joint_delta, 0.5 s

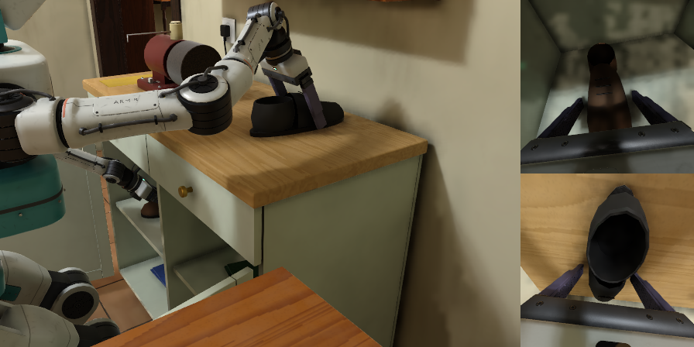R joints 94 29 -70 68 68 -90 37, 677 -223 884, 45 -1 -89, 3 100 0, 112. L joints 18 42 -48 68 6 -17 -126, 573 369 417, 75 -3 -67, -4 -100 0, 116. Torso joints 152. Camera -40 -1062 1226, 52 75 -41, 82 -57 1

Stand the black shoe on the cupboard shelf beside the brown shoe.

R494492498483494510497443 L308581614700399454581500
